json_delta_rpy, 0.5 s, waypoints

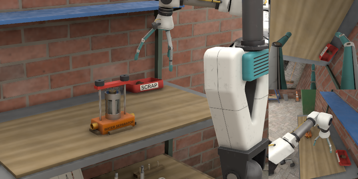R 628 -440 209, 17 -3 -98, 92 -36 17, 175, tips 0 -96 200, 83 48 200, -83 48 200. Base. Camera -491 1066 637, 61 -74 -29, -77 -64 -1

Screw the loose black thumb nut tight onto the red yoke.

{"done": true}
